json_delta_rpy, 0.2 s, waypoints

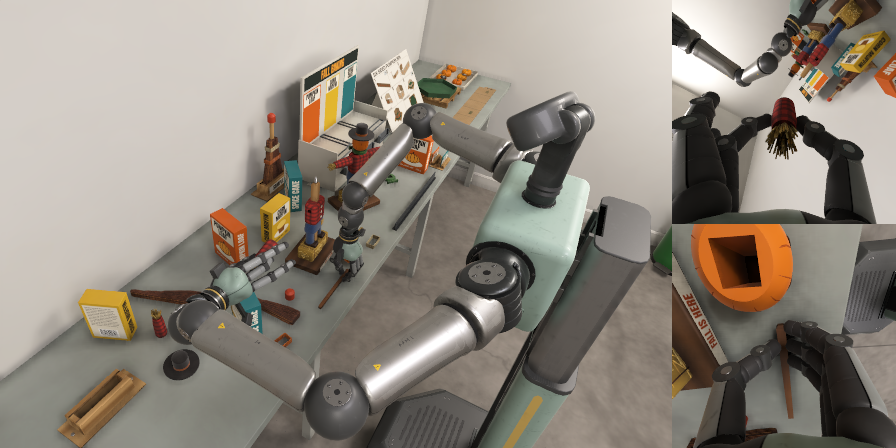R 506 -78 17, -1 0 -100, -100 0 1, 4, tips 0 -13 144, 23 9 146, 0 9 146, -23 9 146. L 559 291 349, 2 -100 -8, 86 6 -51, 24, tips 0 21 144, 23 -78 145, 0 -20 146, -23 -85 142. Base. Camera 76 906 1095, 34 -70 -63, -87 -48 6

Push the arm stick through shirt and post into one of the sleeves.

{"right": {"position": {"x": 6.0, "y": -18.6, "z": 80.8}, "rotation": {"roll": 0.2, "pitch": -9.6, "yaw": 0.4}, "grip": 0.00, "thumb": {"thumb_x": 0.0, "thumb_y": 21.5, "thumb_z": -10.7}, "index": {"index_x": 0.0, "index_y": -10.5, "index_z": -4.2}, "middle": {"middle_x": 0.0, "middle_y": -10.5, "middle_z": -4.2}, "ring": {"ring_x": 0.0, "ring_y": -10.5, "ring_z": -4.2}}, "left": {"position": {"x": 0.5, "y": 0.2, "z": -0.3}, "rotation": {"roll": 0.6, "pitch": 0.1, "yaw": 0.3}, "grip": 0.07, "thumb": {"thumb_x": 0.0, "thumb_y": -14.0, "thumb_z": -5.0}, "index": {"index_x": 0.0, "index_y": 0.3, "index_z": 0.2}, "middle": {"middle_x": 0.0, "middle_y": 23.0, "middle_z": -9.0}, "ring": {"ring_x": 0.0, "ring_y": -3.4, "ring_z": -2.5}}, "base": {"forward": 0.3, "left": -0.4, "turn_left": 0.0}}
